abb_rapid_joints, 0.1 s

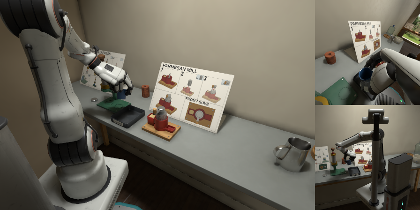R joints -26 -2 120 -67 85 114, 524 48 976, 29 0 -96, 1 -100 0, 49, tips 21 31 176, 33 102 178, 9 102 178, -14 60 79, -31 60 72. Torso joints 434. Base. Camera -266 -342 1388, 84 20 -51, 22 -98 -1
MoveAbsJ [-26.2,-1.8,119.9,-67.4,84.7,114.5], vmax, fine, tool0;
g_MoveTo 49.2;
Set_thumb [21.3,31.4,175.9];
Set_index [33.4,102.1,177.6];
Set_middle [9.2,101.7,177.6];
Set_ring [-13.9,60.1,79.4];
Set_little [-31.1,59.6,71.8];
Set_torso [433.7];
Set_base [0.0,0.0,0.0];

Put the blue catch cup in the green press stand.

MoveAbsJ [-35.8,9.1,113.0,-71.7,96.1,125.9], vmax, fine, tool0;
g_MoveTo 34.6;
Set_thumb [22.5,41.4,174.3];
Set_index [32.7,96.6,176.6];
Set_middle [9.1,94.9,175.6];
Set_ring [-14.1,60.4,79.2];
Set_little [-30.6,59.6,71.7];
Set_base [0.0,0.1,0.0];
